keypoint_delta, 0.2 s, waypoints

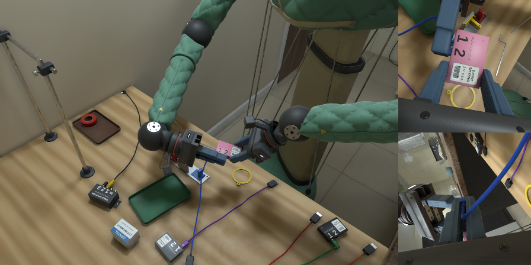R 62 654 550, 94 19 -28, -16 98 13, 6. L 106 648 574, -61 75 24, 28 -8 96, 44. Camera 800, 0 70 71, 100 0 0

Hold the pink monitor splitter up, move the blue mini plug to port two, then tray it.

R499501491501506505503494503 L499501499496501487503498505
